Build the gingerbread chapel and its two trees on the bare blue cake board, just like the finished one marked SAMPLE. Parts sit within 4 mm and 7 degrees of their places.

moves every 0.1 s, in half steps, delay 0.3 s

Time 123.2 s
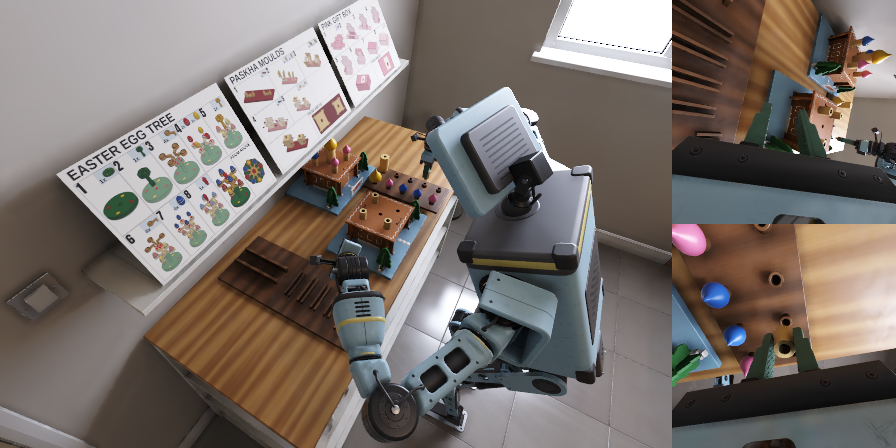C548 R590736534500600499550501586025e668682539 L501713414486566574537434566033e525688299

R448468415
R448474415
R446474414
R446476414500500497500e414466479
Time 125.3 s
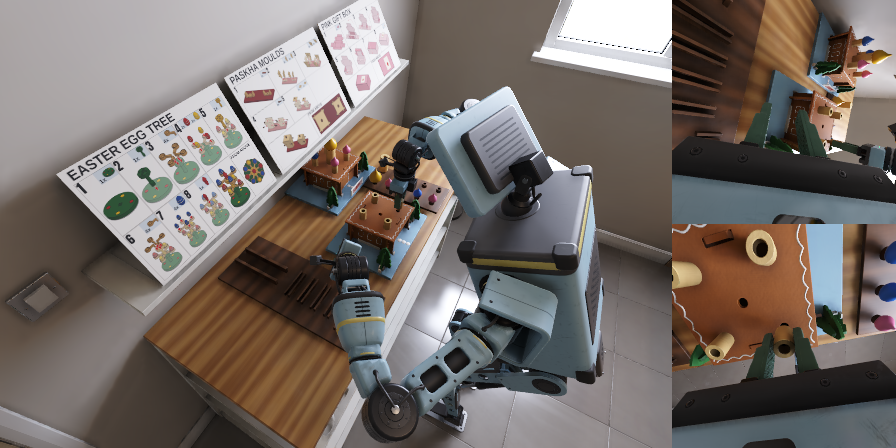C548 R553722474501600500550500586025e613665524 L501713414486566574537434566033e525688299

R500512500
R500512500
R500512500
R500508500
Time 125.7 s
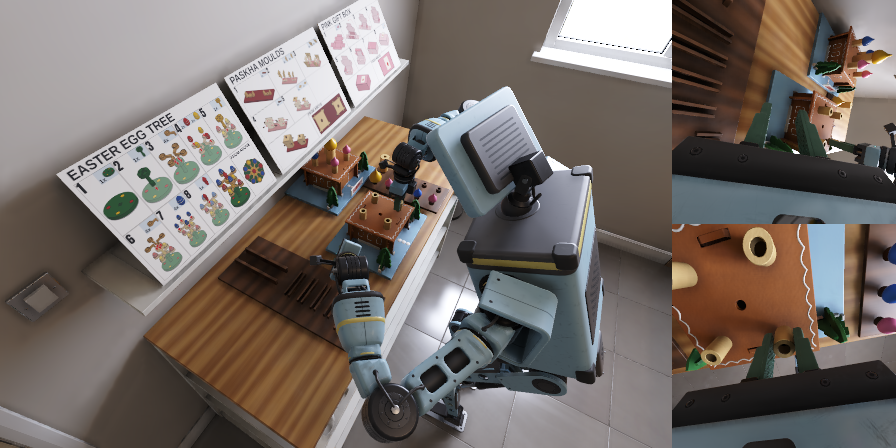C548 R553724474500600500550500586025e613666524 L501713414486566574537434566033e525688299

hold
R500500500
hold
hold
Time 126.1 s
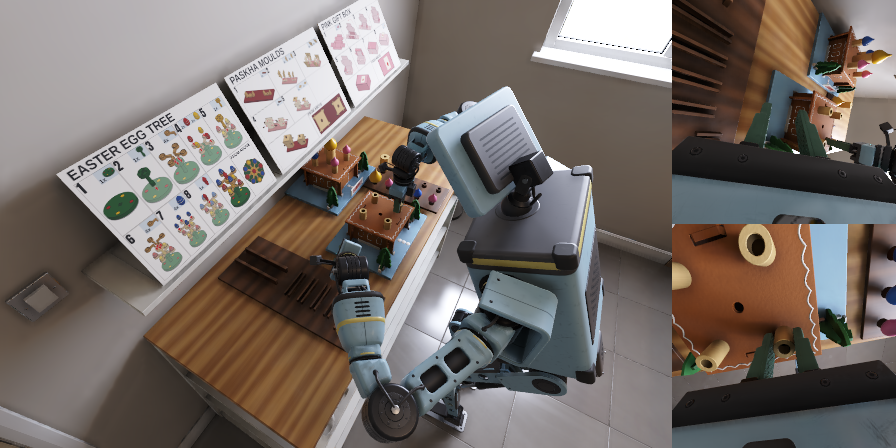C548 R553727474500600500550500586025e613667525 L501713414486566574537434566033e525688299

hold
hold
hold
R500500500500500500524
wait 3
R499492501
R500466506
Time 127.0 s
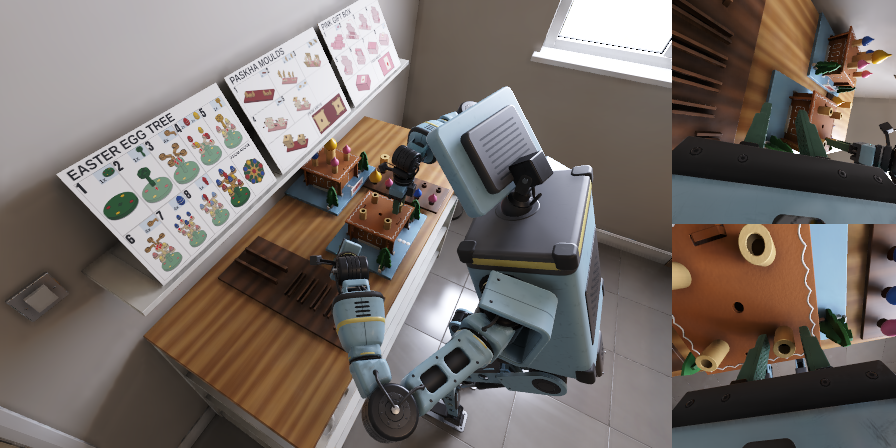C548 R553727474500600500550500586047e613667525 L501713414486566574537434566033e525688299

R500444518
R498436547
R497446575
R496476596
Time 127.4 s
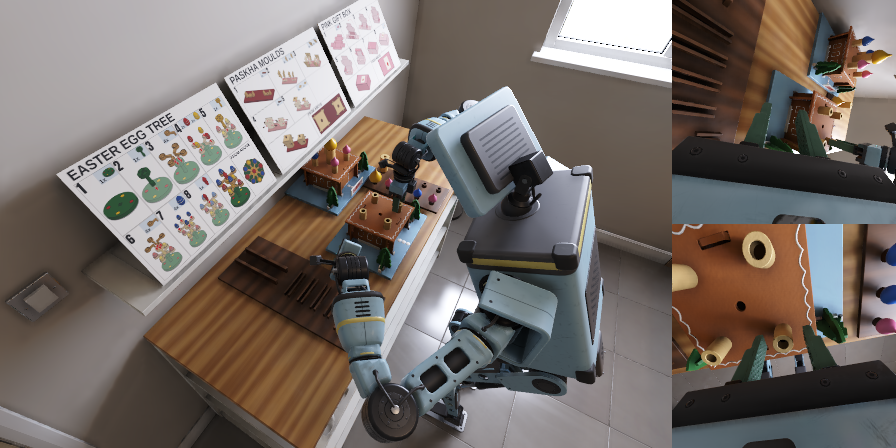C548 R553722475500600500550500586049e613666525 L501713414486566574537434566033e525688299

R495502606e538514524
R496516612e537516522
R497522611500500500500e531520520
R496524609e523522516
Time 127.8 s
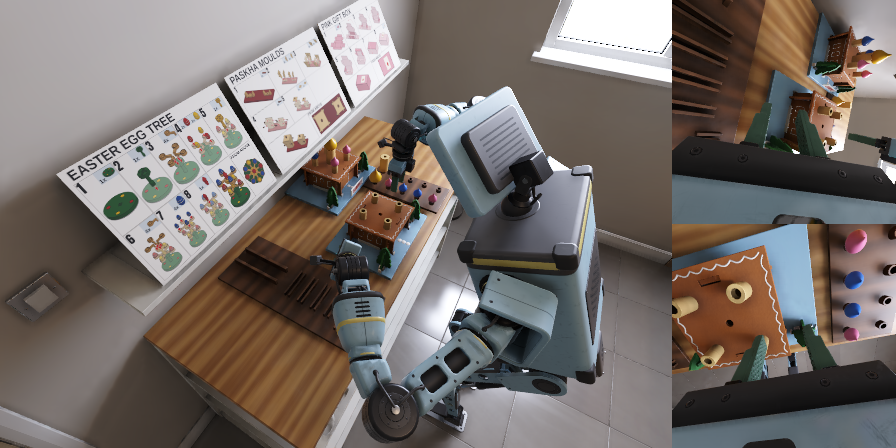C548 R552713492500600500550500586049e620664528 L501713414486566574537434566033e525688299

R496524609e516520512
R496524609e509516508
R496522609
R496522609
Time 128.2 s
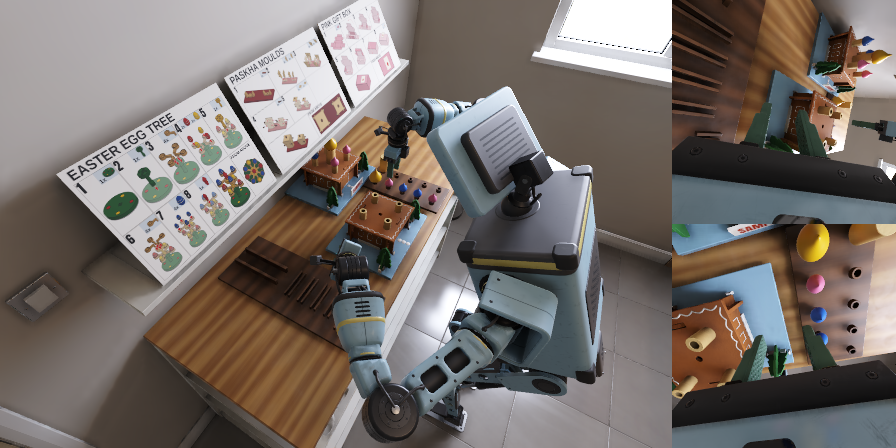C548 R551718516500600500550500586049e627668532 L501713414486566574537434566033e525688299

R496524609
R494526605
R493528594
R495528568
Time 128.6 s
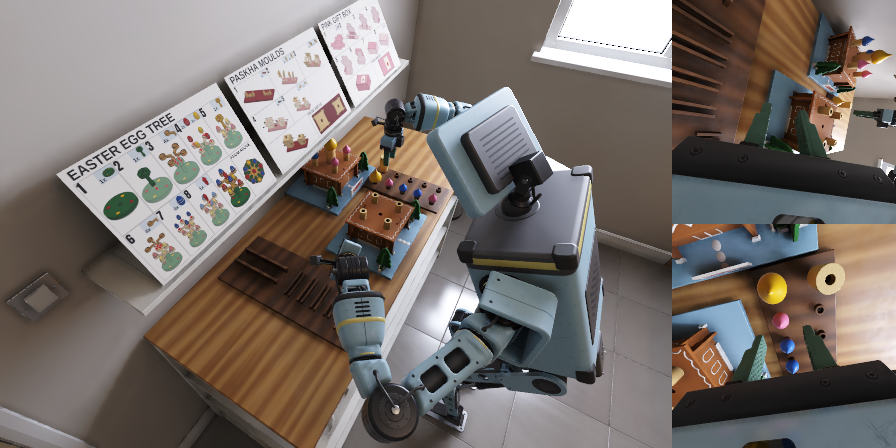C548 R550723540501600499550500586049e628672534 L501713413486566574537434566033e525688299

R495524541
R497512519
hold
hold
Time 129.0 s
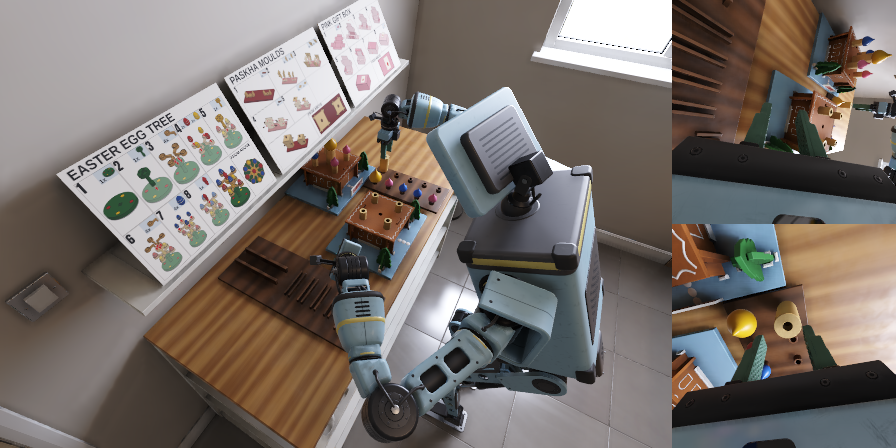C548 R550729558501600499550500586049e623677532 L501713414486566574537434566033e525688299

R500500500500502500500
R500500500
R499506499
R500522497
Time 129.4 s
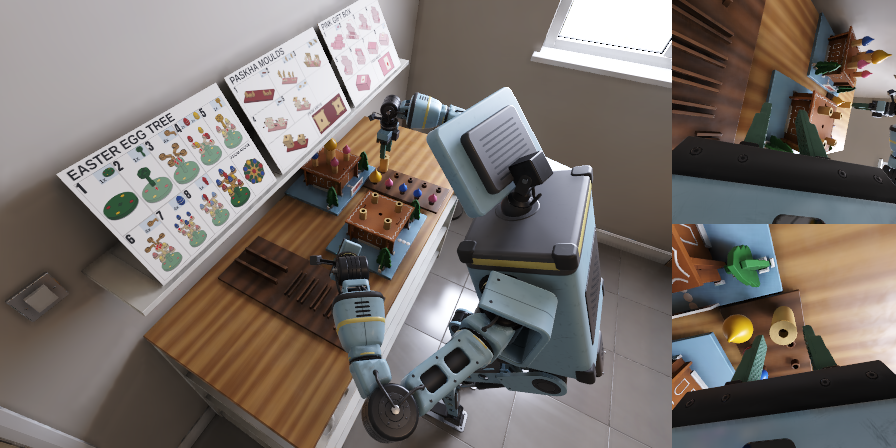C548 R549730559501600500550500586049e622678532 L501713414486566574537434566033e525688299

R500540497499498501500
R500550500
R499548501
R500542500
